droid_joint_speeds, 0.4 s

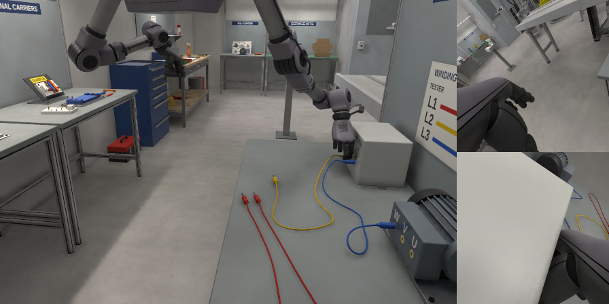R joints 28 11 33 -9 -81 152, 437 -460 917, 22 -1 -98, -87 -45 -19, 9, tips 15 34 124, 21 59 125, 5 59 125, -12 43 56, -28 40 51. L joints -25 28 138 13 -73 22, 347 330 1164, 0 0 -100, -100 0 0, 96, tips 15 12 123, 26 -105 124, 5 -106 125, -16 -106 122, -40 -102 103. Torso joints 740. Base. Camera -815 -721 1371, 79 51 -35, 55 -84 1

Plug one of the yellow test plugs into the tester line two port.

[-0.02, -0.01, 0.02, 0.01, -0.01, 0.00, 1.00, -0.016, -0.090, 0.046, 0.005, 0.052, 0.023, 0.000, 0.045, 0.025, 0.000, 0.000, 0.000, 0.000, 0.000, 0.000, -0.01, 0.02, 0.00, 0.00, 0.01, 0.02, 0.00, 0.000, 0.000, 0.000, 0.000, 0.000, 0.000, 0.000, 0.000, 0.000, 0.000, 0.000, 0.000, 0.000, 0.000, 0.000, 0.000, 0.000, 0.000, 0.000]
